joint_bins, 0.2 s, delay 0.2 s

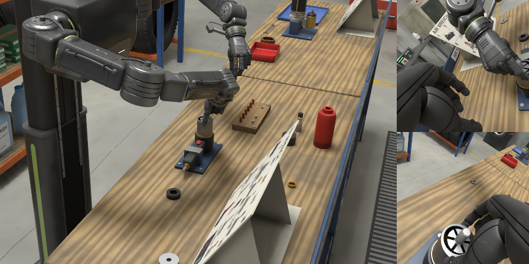R joints 82 5 -104 80 123 -54 -45, 378 133 114, -25 -9 -96, -34 94 0, 28, tips 13 12 104, 13 66 105, 5 38 53, -8 35 47, -18 35 43. L joints 89 95 -97 129 104 -40 -22, 399 277 216, 7 -16 -98, -67 72 -17, 29, tips 13 -15 106, 19 -66 108, 4 -46 98, -9 -34 55, -18 -33 50. Torso joints 791. Base. Camera 1070 -1224 920, -41 77 -49, 87 48 4

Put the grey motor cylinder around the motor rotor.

128 128 128 128 128 128 128 40 128 128 128 128 128 128 128 128 128 128 128 128 128 128 128 128 128 128 128 128 128 128 188 128 128 128 127 128 128 128 128 127 128 128 128 128 128 128 128 128 128 128
